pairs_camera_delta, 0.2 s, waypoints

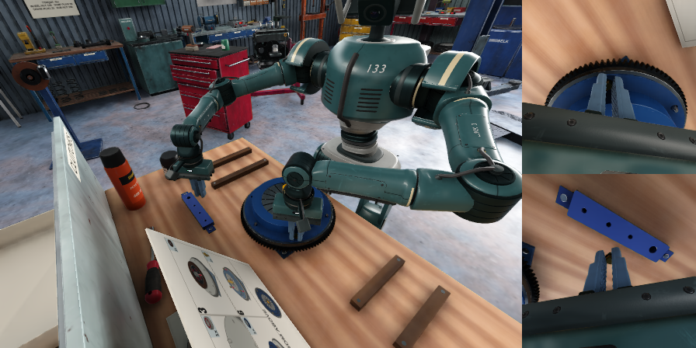R -200 61 783, 5 80 60, -98 -8 19, 10. L 91 159 620, 5 80 60, -97 -10 22, 10. Base. Camera 593, -5 -79 -60

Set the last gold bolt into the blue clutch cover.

R: position x=+63 y=-18 z=-21 rotation rx=+1.8 ry=+23.7 rz=+17.6 grip=-10 | L: position x=-1 y=+0 z=+0 rotation rx=+0.5 ry=+8.2 rz=+6.2 grip=-10 | base forward=+0 left=+1 turn_left=+0.0
